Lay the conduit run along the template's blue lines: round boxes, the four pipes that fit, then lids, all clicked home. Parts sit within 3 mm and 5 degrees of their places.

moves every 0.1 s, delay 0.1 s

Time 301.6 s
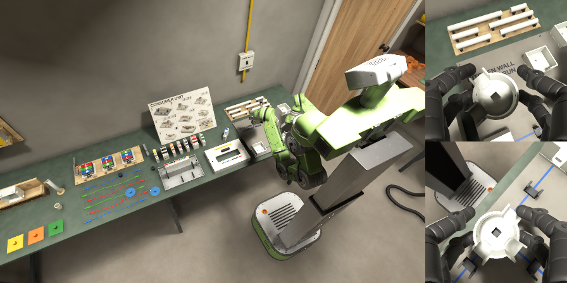C553 R620807494480587454409500541049t518467647i518533647m482534647r482466646e675756458 L567772508498574567600500502050t518533647i518467647m482466647r482535647e594759402

R501511500
R500509499
R501507499t500497500i500503500m500464487r500536487
Rt500491500i500509500m500470490r500530490
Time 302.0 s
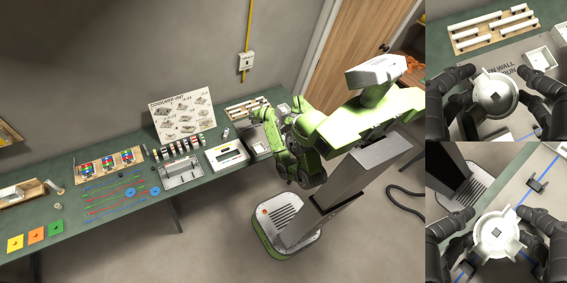C553 R620812495480586453409502542049t518467647i518533647m482534647r482466646e675759459 L567772509498574567600501502050t518533647i518467647m482466647r482535647e594759402

Ri500509500m500471491r500529491
Rm500473491r500527491
Rm500474492r500526492
Rm500475492r500525492
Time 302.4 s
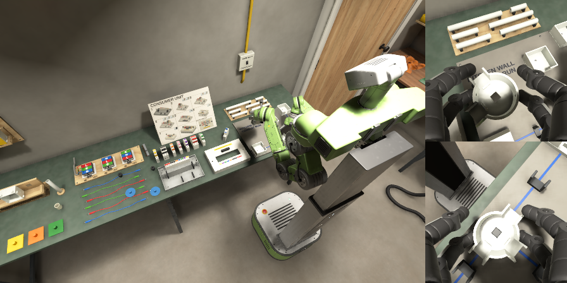C553 R621813494480586454409502542066t518459647i518541647m482535647r482466646e675759459 L568772508498574567600501502050t518533647i518467647m482466647r482535647e594759402

Rm500476493r500523493
Rm500477494r500522494
Rm500479494r500521495
Rm500480495r500519495
Rm500481495r500518496
Rm500482496r500517496
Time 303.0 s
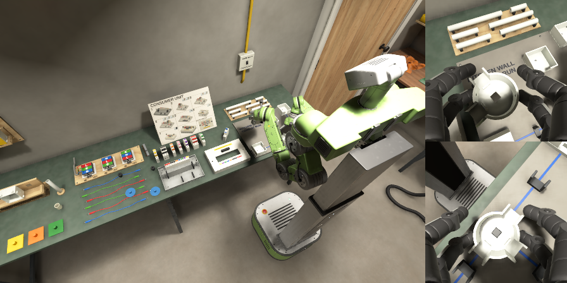C553 R621813494480586454409502542067t518458647i518541647m482535646r482465646e675759459 L567772508498574567600501502050t518533647i518467647m482466647r482535647e594759402

Rm500484496r500515497
Rm500485497r500514497
Rm500486497r500513498
Rm500487498r500512498
Rm500489498r500510498
Rm500490498r500509498
Rm500491499r500508499
Rm500493499r500507499
Rm500494499r500506500
Rm500495499r500505500
Rm500496500r500504500
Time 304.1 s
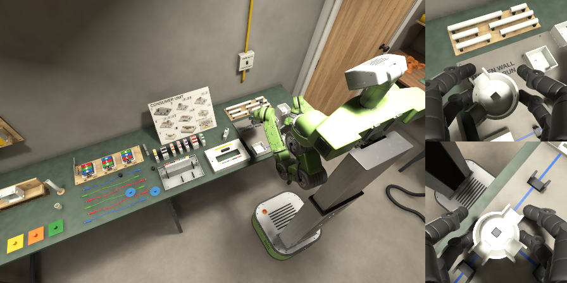C553 R621813495480586454409502542067t518458647i518541647m482535646r482464646e675759459 L567772508498574567600500502050t518533647i518467647m482466647r482535647e594759402

R500500499m500497500r500503500
Rm500499500r500502500
Rm500499500r500501500
Rm500501500r500499500
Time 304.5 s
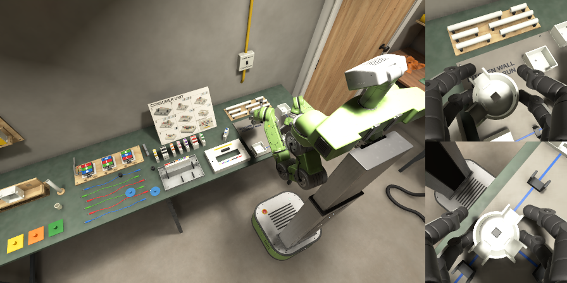C553 R620813494480586454409502542067t518458647i518541647m482536646r482463647e675759459 L568772508498574567600501502050t518533647i518467647m482466647r482535647e594759402

Rm500501500
Rm500502500r500498500
Rm500503500r500497500
Rm500504500r500496500
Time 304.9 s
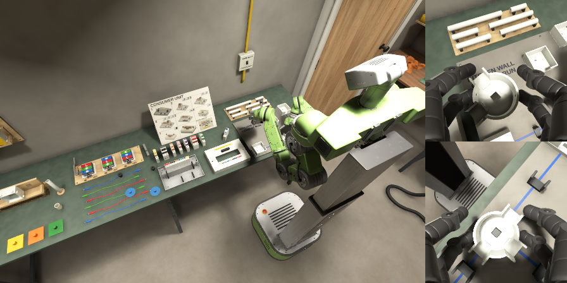C553 R620813494480586454409502542067t518458647i518541647m482537646r482462647e675759459 L568772508498574567600501502050t518533647i518467647m482466647r482535647e594759402

Rm500504500
hold
hold
R500494498r500499500
R500489497t500503500i500497500m500497500r500503500
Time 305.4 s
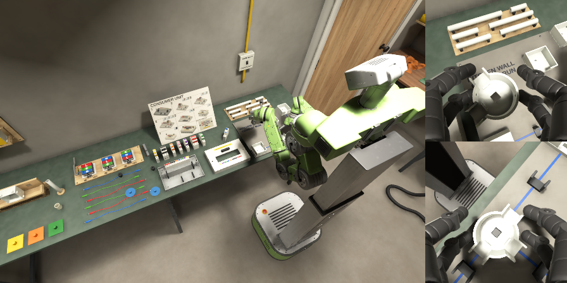C553 R620812494480586454409502542067t518458647i518541647m482542646r482459647e675759459 L568772508498574567600500502050t518533647i518467647m482466647r482535647e594759402

R500487497t500508500i500492500m500491500r500509500
R500489497t500505500i500496500m500496500r500504500
R500493498t500506499i500491499m500491499r500509499
R500497499t500502500i500498500m500498500r500502500
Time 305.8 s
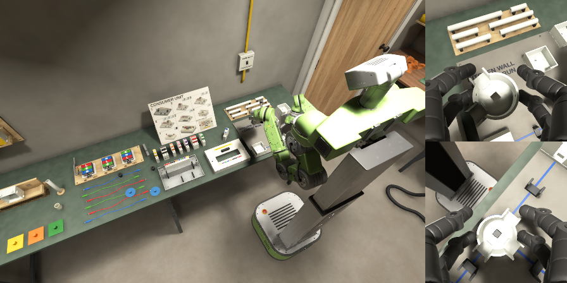C553 R620808494480587454409502542056t518464647i518536647m482536646r482464647e675757458 L568772508498574567600501502050t518533647i518467647m482466647r482535647e594759402

R500498499t500505500i500495500m500495500r500505500
R501498499i500496501m500496501r500504501
R501500499i500494499m500494499r500506499
R501502499t500512497i500482496m500482496r500518496
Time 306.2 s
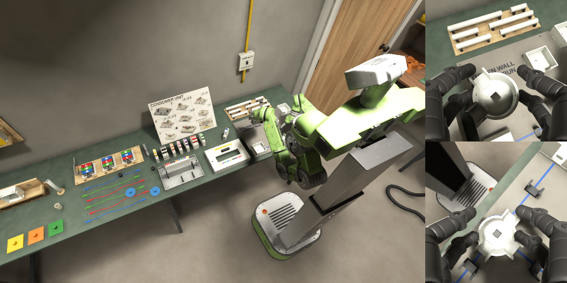C553 R620807494480586454409502542046t518469646i518531647m482531646r482469647e675757458 L567772509498574567600500502050t518533647i518467647m482466647r482535647e594759402

R500503499t500502499i500496499m500497499r500504499
R500503499t500499500i500503501m500503501r500497501
R500506499t500495502
R500508498
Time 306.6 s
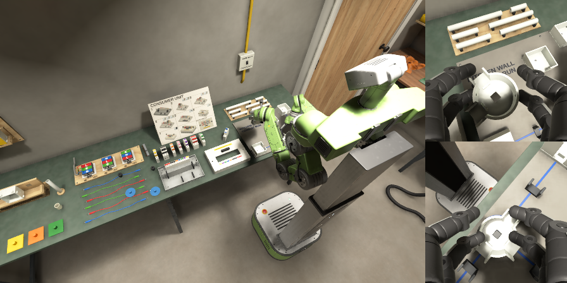C553 R620809493480586454409502542038t518472646i518526646m482526645r482475646e675757458 L568772508498574567600501502050t518533647i518467647m482466647r482535647e594759402

R500510497m500505502r500496501
R501512497m500507502r500495501
R501514496m500509503r500495502
R502515496m500510504r500494502
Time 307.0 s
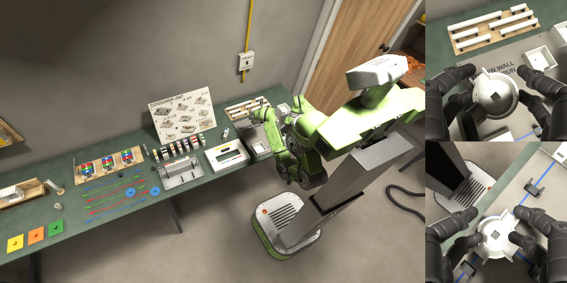C553 R620809493480587455409501542043t518471647i518529647m482523644r482474645e675758458 L568771508498574567600501502050t518533647i518467647m482466647r482535647e594759402

R502515496m500512505r500493503
Rm500514505
Rm500515505r500492503
Rm500517505
R502514496t500498500i500502500m500521505r500489503
R502511497t500496500i500504500m500525505r500486503
R502508497m500527505r500485503
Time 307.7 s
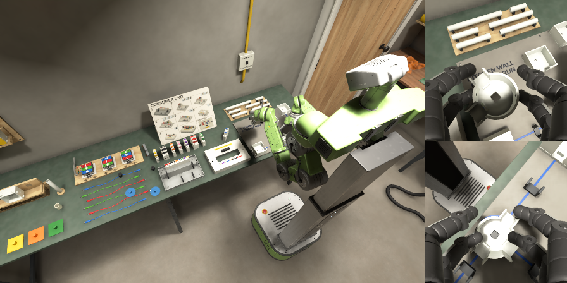C553 R619809493480587456409500542043t518470647i518529647m482522644r482474645e675759458 L568772508498574567600501502050t518533647i518467647m482466647r482535647e594759402

R501504498t500498500m500529505r500483503
R500500499m500531504r500481503
R500494500498498499500m500533503r500480503
R501489502499496500500m500533502r500481502
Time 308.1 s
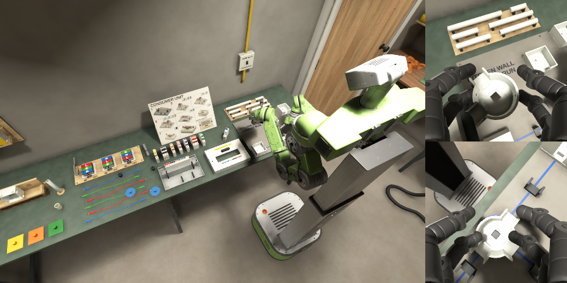C553 R620809493480587455409501542050t518467647i518533647m482525646r482472647e675758458 L568772508498574567600501502050t518533647i518467647m482466647r482535647e594759402

R505487508502488500500m500511500r500500499
R512487514504479499500t500503500i500497500m500506498r500498498
R516489517505473498500t500509500i500492500m500496498r500506498
R518491519506471499500t500512500i500488500m500494498r500509499
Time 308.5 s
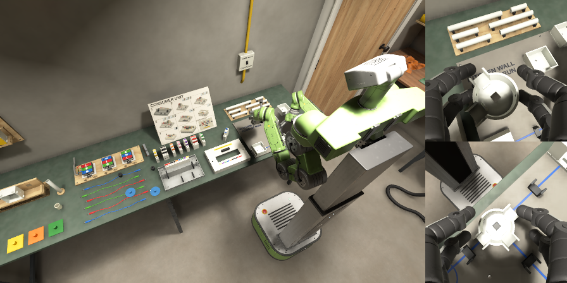C553 R622804497489588454403501526049t518468647i518533647m482552648r482458648e672751462 L567772509498574567600500502050t518533647i518467647m482466647r482535647e594759402

R518493520507469500500t500505500m500491499r500511499
R519494520507469501500t500505500i500495500m500489500r500512500 L502500499
R519494520507469501500i500497500m500488500r500512500 L509503499500501500500
R519494519506469502500m500488500r500512500 L519506500500502500500
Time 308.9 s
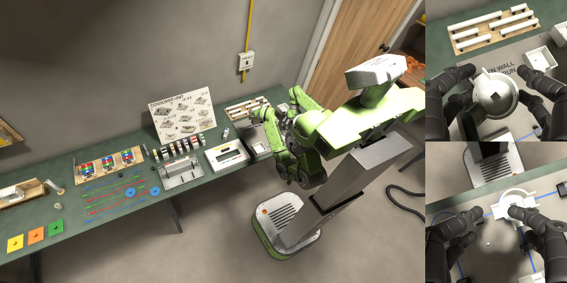C553 R630801506508592462402501482029t518477647i518522647m482545647r482467647e669741466 L568772508498574567600501502050t518533647i518467647m482466647r482535647e594759402

R518494519506469502500m500488500r500505500 L533511501501503500500
R519495520506469503500m500488500r500505500 L543515501501505500500
R520496520506469504500m500488500r500503500 L548517500501506500500
R520496519505469504500t500501500i500498500m500499500r500502500 L549517501501505500500
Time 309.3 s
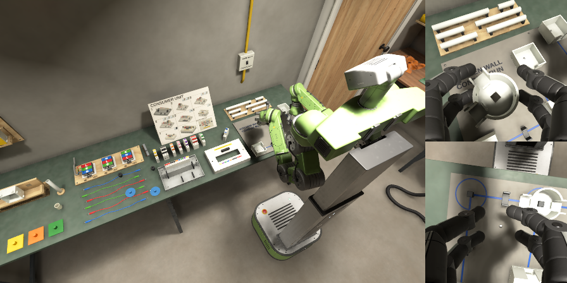C553 R638799516518595477420501440025t518480647i518520647m482531647r482477647e670741466 L580776509501574568600501497050t518533647i518467647m482466647r482535647e595760398

R519495519504469505500t500506498i500491497m500494498r500509497 L549517501501505499500
R519495520504469505500t500500499i500501500m500495500r500501500 L549516501501506499500
R520496520503469506500t500499500i500502500 L549517501501506499500
R520495520502469506500 L549517502501506499500
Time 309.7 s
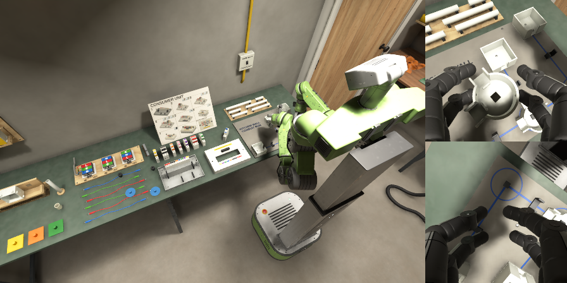C553 R647797525518598491455500411017t518483646i518516645m482524646r482483645e673743464 L601784510507573568599501490050t518533647i518467647m482466647r482535647e594762394

R520495520502470506500 L549517501501506500500
R521495520501470506500 L549517501501505500500
R521495520500469506500 L549517501501505499500
R520495520500469506500 L549517501501506499500
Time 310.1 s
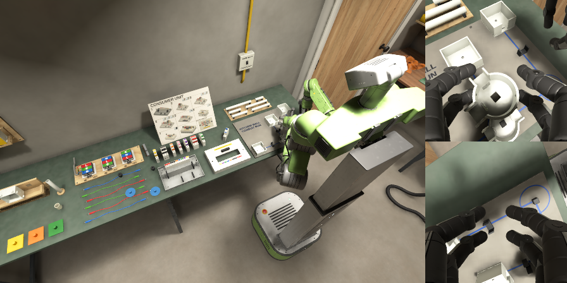C553 R655795535511599500499500400024t518480646i518520646m482521647r482480647e676743464 L623791512512572568598501482050t518533647i518467647m482466647r482535647e592764397

R518496519499471506500 L548518501501506499500
R516496517499475505500 L547517501501506499500
R512496512499482503500 L543517501500505499500
R507497506500489502500 L537516500500504499500
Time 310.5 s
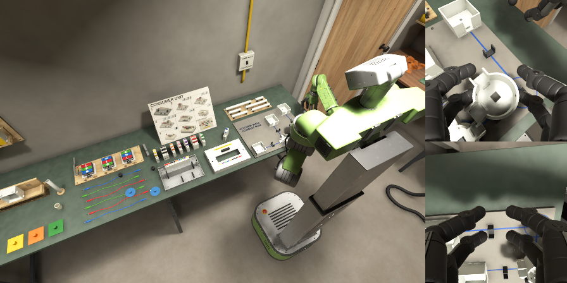C553 R663794543502600500540500409024t518480646i518520646m482521647r482480647e678742468 L644799513518571568597501474050t518533647i518467647m482466647r482535647e595766404

R503498502500495501500 L526513499501503499500
L514509499
L505504499500501500500
hold
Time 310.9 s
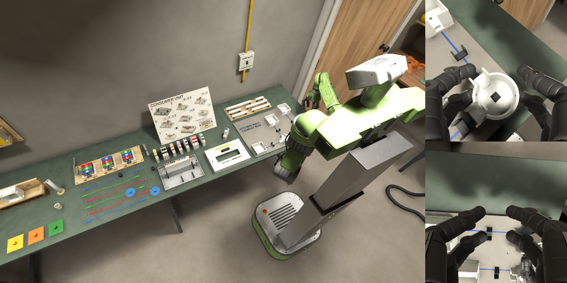C553 R665793546500600500550500413024t518480646i518520646m482521647r482480647e679741470 L656805514521570568596500470050t518533647i518467647m482466647r482535647e598767408

hold
hold
hold
L500504499500502500500
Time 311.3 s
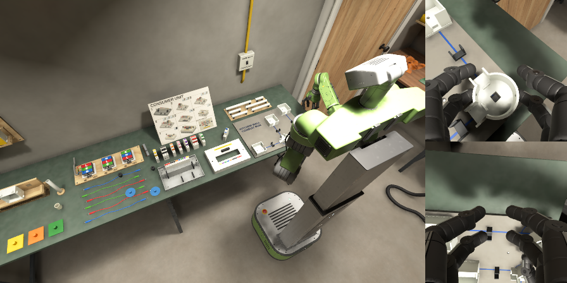C553 R664793545500600500550500413024t518480646i518520646m482521647r482480647e679741470 L656805514521571567595500470050t518533647i518467647m482466647r482535647e598767409

L499510499500503500500
L499512499
L500511499
L500509499
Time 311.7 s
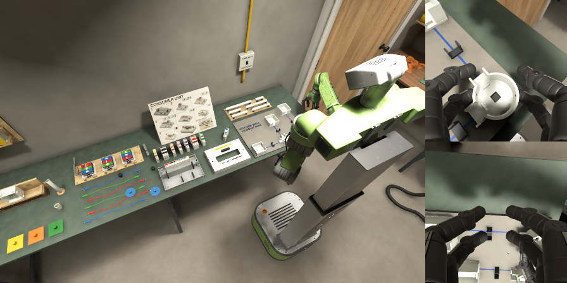C553 R665793545500600500550500413024t518480646i518520646m482521647r482480647e679741470 L656810514523571567595500467050t518533647i518467647m482466647r482535647e598768408

L500507499t500503500i500497500m500536488r500464488
Lt500509500i500491500m500530490r500469490
Lm500529491r500471491
Lm500528491r500472491
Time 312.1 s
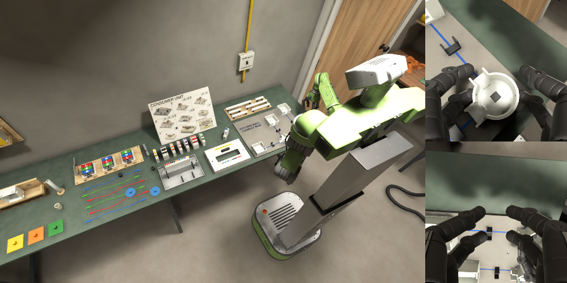C553 R665793545500600500549500413024t518480646i518520646m482521647r482480647e679741470 L656812514523571567595500467060t518538647i518463647m482465647r482535647e598769408

Lm500526492r500474492
Lm500525492r500475492
Lm500524493r500476493
Lm500522494r500477494
Lm500521494r500479494
Lm500520495r500480495
Lm500519495r500481495
Lm500517496r500482496
Lm500516496r500484496
Lm500515497r500485497
Lm500514497r500486497
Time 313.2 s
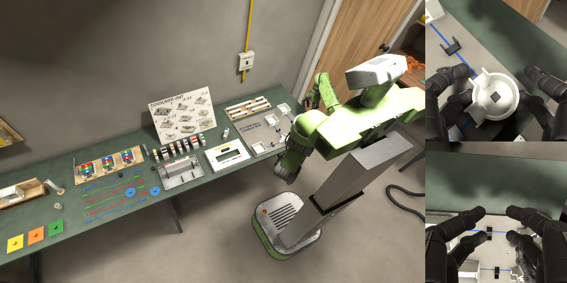C553 R665793545500600500549500413024t518480646i518520646m482521647r482480647e679741470 L656812514523571567595500467067t518542647i518458647m482465646r482535646e598769408

Lm500512498r500487498
Lm500511498r500489498
Lm500510499r500490499
Lm500509499r500491499
Lm500507499r500492499
Lm500506499r500493499
Lm500505500r500494499
Lm500504500r500496500
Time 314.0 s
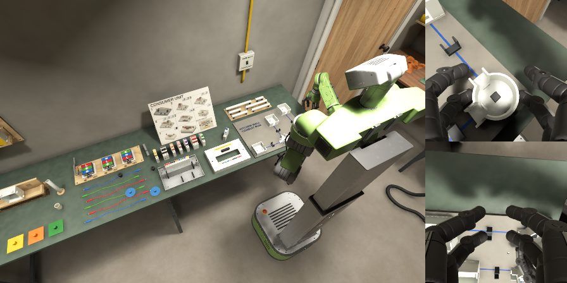C553 R665793545500600500549500413024t518480646i518520646m482521647r482480647e679741470 L656812514523571567595500467067t518542647i518458647m482464646r482536646e598769408

Lm500503500r500497500
Lm500502500r500498500
Lm500501500r500499500
Lm500501500r500500499
Lm500499500r500501500
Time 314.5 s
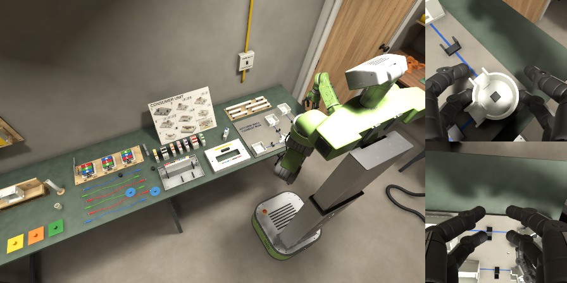C553 R665793545500600500549500413024t518480646i518520646m482521647r482480647e679741470 L656812514523571567595500467067t518542647i518458647m482463646r482536646e598769408

Lr500502500
Lm500498500r500502500
Lm500497500r500503500
Lm500496500r500504500
hold
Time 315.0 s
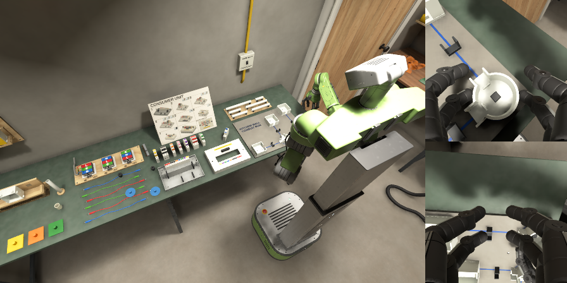C553 R665793545500600500549500413024t518480646i518520646m482521647r482480647e679741470 L656812514523571567595500467067t518542647i518458647m482461646r482539646e598769408

hold
L500494499
L500489498t500497500i500503500m500503500r500497500
L500488498t500492500i500508500m500509500r500491500
L499489498t500495500i500504500m500504500r500496500
